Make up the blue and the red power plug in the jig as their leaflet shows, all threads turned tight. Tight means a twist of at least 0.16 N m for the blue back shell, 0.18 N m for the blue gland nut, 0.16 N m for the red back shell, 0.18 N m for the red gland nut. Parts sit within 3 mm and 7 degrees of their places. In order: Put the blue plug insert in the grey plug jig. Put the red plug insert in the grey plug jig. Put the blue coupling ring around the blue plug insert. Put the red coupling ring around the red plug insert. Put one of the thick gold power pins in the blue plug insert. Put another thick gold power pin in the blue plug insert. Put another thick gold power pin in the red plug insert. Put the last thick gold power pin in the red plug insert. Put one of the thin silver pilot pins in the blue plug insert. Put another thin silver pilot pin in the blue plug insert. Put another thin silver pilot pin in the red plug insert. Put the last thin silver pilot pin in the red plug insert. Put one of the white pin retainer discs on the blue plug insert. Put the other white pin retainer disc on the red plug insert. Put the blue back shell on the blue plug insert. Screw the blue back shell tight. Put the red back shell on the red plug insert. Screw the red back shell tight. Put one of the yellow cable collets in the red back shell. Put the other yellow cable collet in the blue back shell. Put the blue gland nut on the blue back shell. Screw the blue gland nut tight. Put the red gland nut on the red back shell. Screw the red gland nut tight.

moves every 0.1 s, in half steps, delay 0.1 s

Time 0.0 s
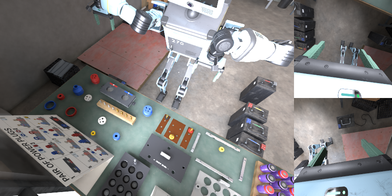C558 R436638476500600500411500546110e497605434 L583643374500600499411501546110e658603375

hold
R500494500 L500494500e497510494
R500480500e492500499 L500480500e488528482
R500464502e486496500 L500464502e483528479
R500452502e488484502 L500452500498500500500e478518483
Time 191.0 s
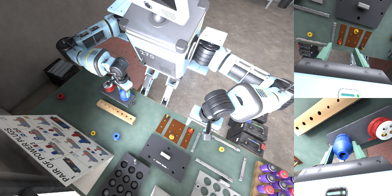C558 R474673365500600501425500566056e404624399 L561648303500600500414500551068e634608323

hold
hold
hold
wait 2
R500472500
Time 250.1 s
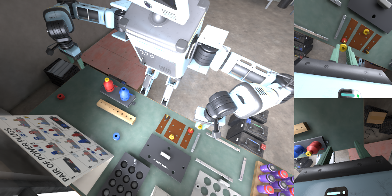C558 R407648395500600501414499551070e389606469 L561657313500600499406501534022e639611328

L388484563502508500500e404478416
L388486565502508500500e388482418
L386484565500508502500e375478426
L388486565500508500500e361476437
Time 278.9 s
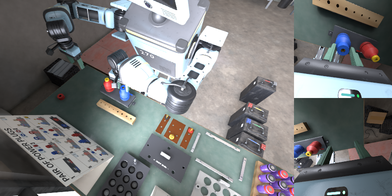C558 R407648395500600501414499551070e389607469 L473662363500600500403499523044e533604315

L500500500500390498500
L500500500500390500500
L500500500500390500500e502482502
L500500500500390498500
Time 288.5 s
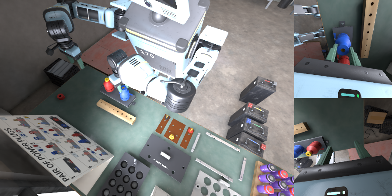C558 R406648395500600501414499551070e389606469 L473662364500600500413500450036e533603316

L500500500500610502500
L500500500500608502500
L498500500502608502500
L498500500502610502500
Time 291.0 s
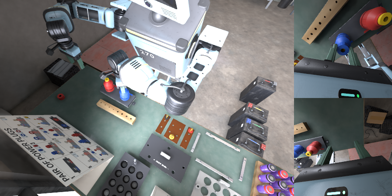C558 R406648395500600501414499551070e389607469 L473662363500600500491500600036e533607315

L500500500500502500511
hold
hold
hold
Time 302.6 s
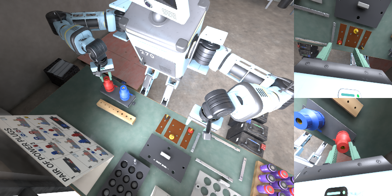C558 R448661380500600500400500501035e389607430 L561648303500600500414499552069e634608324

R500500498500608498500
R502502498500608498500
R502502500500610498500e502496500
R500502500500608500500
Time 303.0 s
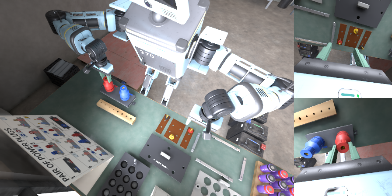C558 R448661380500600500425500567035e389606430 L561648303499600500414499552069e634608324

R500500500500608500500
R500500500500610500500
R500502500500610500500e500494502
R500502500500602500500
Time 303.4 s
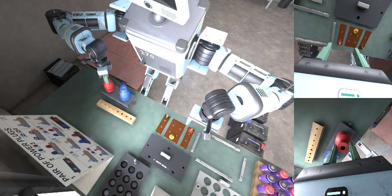C558 R448661380500600500498500600035e389605430 L561648303499600500414499552069e634608324

R500502500500562500500
R500500500500522500500
hold
hold
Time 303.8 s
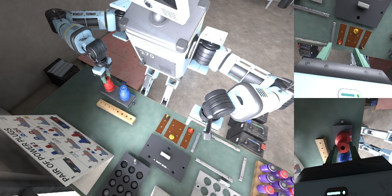C558 R448661380500600500535500594035e389605430 L561649303499600500414499552069e634608324

R500500500500500500510
R500500500500500500509
hold
hold
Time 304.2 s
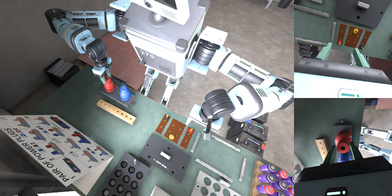C558 R448661380500600500535500594044e389605430 L561648303499600500414499552069e634608324

R500500500500492500500
R500500500500454500500
R500500500500414500500e500500500
R500500500498396500500
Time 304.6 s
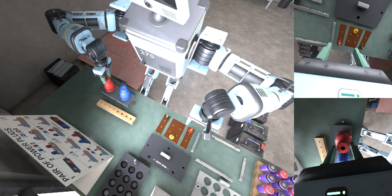C558 R448661380500600500503500600044e389605430 L561648303499600500414499552069e634608324

R500500500498392500500
R500502500500390500500e498502502
R500500500500390500500
R500500500500390500500
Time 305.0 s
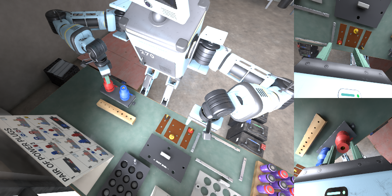C558 R448661380501600500437501577044e389606431 L561648303499600500414499552069e634608324

R500500500500390500500
R498500500500390500500e503502496
R498500500498390500500
R500500500498392500500
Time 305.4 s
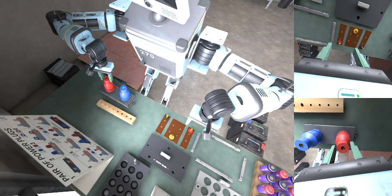C558 R448661380501600500400501506044e389607431 L561648303499600500414499552069e634608324

R500500500500392502500e498502498
R500500500500390502500
R500500500500390500500
R500500500500390500500e498502502
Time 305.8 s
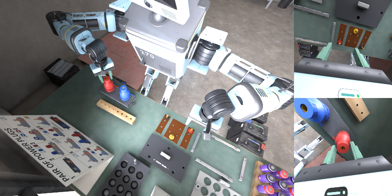C558 R448661380500600500428500431044e389608430 L561648303499600500414499552069e634608324

R500500500500390500500
R500500500500390500500
R500500500500392500500e500504498
R500500500498392500500
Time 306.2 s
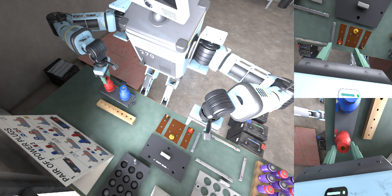C558 R448661380500600501512501401044e389609430 L561649303500600500414499552069e634608324

R500500500498390500500e500500502
R500500500500390500500
R500500498500390500500
R500502498500390500500e500500498
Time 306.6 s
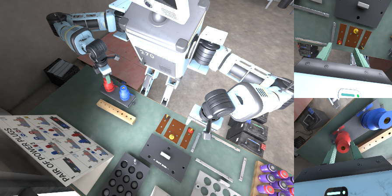C558 R448661380500600501574501433044e389610430 L561648303499600500414499552069e634608324

R500500500498392500500
R500498500498392500500
R500500500500390500500
R500502500500390500500e500502500
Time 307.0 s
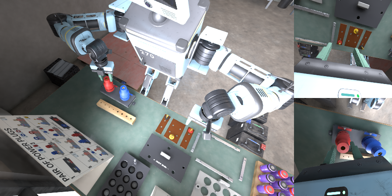C558 R448661380500600500600500509044e389611430 L561648303499600500414499552069e634608324

R500500500500398500500
R500500500500436500500
R500500500
R500500500500496500500
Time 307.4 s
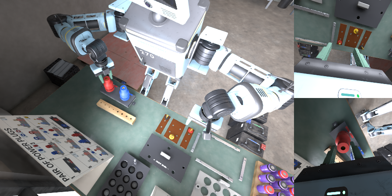C558 R448662380500600500578500563044e389611430 L561648303499600500414499552069e634608324

R500500500500500500487
hold
hold
hold
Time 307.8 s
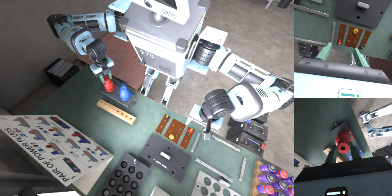C558 R448661380500600500577500563036e389611430 L561648303499600500414499552069e634608324

R500500500500508500500
R500500500500546500495
R500500500500586500500
R500500500500606500500e497492504
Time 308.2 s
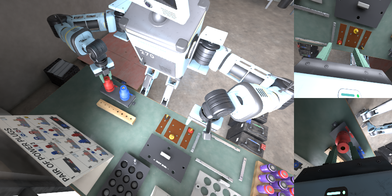C558 R448662380500600500590500544035e389611430 L561648303499600500414499552069e634608324

R500500500500610500500
R500500500500610500500
R500500500500608500500
R500500500500610500500e500494500
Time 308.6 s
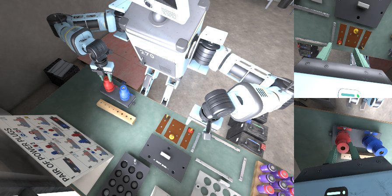C558 R448662380499600500593501464035e389610430 L561648303499600500414499552069e634608324

R500500500500610500500
R500500500500610498500
R500500500500610498500e499496504
R500500500500610500500
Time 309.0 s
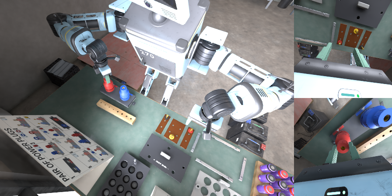C558 R448662380500600500537500407035e389609430 L561648303499600500414499552069e634608324

R500500500500610500500
R500500500500610500500e500494502
R500500500500610500500
R500500498502608500500
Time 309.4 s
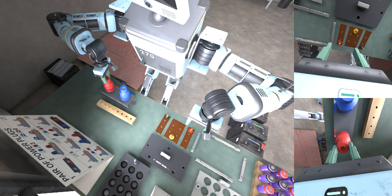C558 R448662380500600500457500410035e389608430 L561648303499600500414499552069e634608324

R500500498502608500500e498496500
R500500500500610500500
R500500500500610500500e502492500
R500500500500610500500
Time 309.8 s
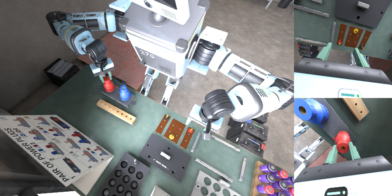C558 R448662380500600500405500470035e389607430 L561649303500600500414499552069e634608324

R500500500500610500500
R500500500500610500500e500494502
R500500500500610500500
R500500500500610500500
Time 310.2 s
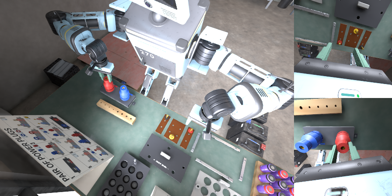C558 R448662380500600500413500549035e389606430 L561648303499600500414499552069e634608324

R500500500500610498500
R500500500500610498500e502494500
R500500500500610500500
R500500500500610500500
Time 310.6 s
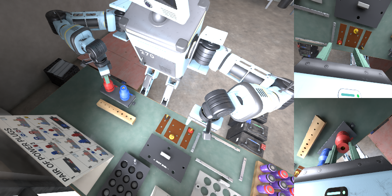C558 R448662380500600500477500597035e389606430 L561649303500600500414499552069e634608324

R500500500500602500500e500492502
R500500500500564500500
hold
R500500500500504500500
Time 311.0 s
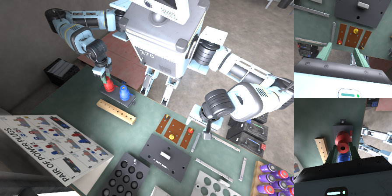C558 R448662380500600500536500593035e389605431 L561648303499600500414499552069e634608324

hold
hold
R500500500500500500510
R500500500500500500509
hold
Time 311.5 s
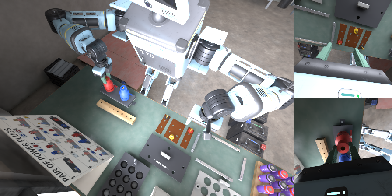C558 R448662380500600500536500593043e389605430 L561648303499600500414499552069e634608324

hold
R500500500500492500500
R500500500500454500500
R500500500500414500500
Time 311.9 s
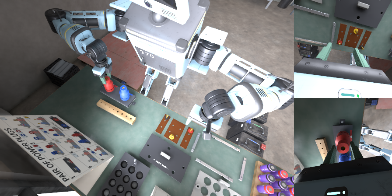C558 R448662380500600500530500596044e389605430 L561648303499600500414499552069e634608324

R500500500500394500500
R500500498500390500500e500500498
R500500498500390500500
R500500500500390500500
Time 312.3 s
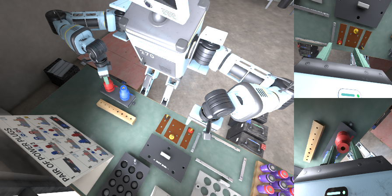C558 R448662380500600500454500589044e389606430 L561648303499600500414499552069e634608324

R500500500498390500500
R500500500500392500500e498500502
R500500500500392500500
R500500500500390500500
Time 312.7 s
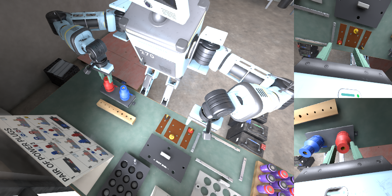C558 R448662380500600500404500527044e389607430 L561648303499600500414499552069e634608324

R500500500500390500500e500504498
R500500500500390500500
R500500500500390500500
R500500500498390500500e500498502
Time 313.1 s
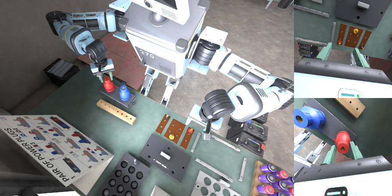C558 R448662380500600501415501447044e389608430 L561648303499600500414499552069e634608324

R500500500498390500500
R500500500500392500500
R500500500500392500500
R500500500500390500500
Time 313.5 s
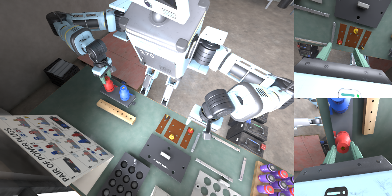C558 R448662380500600501481501402044e389609430 L561648303499600500414499552069e634608324

R500500500500390500500e500498498
R500500500498390500500
R500500500498390500500
R498500500500392500500
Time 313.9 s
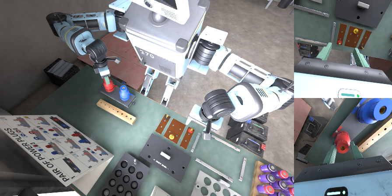C558 R448662380500600500559500419044e389610430 L561648303499600500414499552069e634608324

R500500500500392500500e498500502
R500500500498390500500
R500500500498390500500
R500500500500390500500e498502502
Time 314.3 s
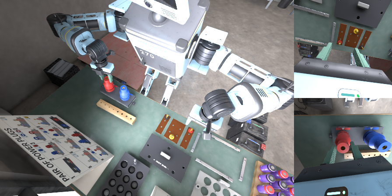C558 R448662380500600500599500488044e389611430 L561648303499600500414499552069e634608324

R500500500500390500500
R500500500500398500500
R500500500500436500500
hold
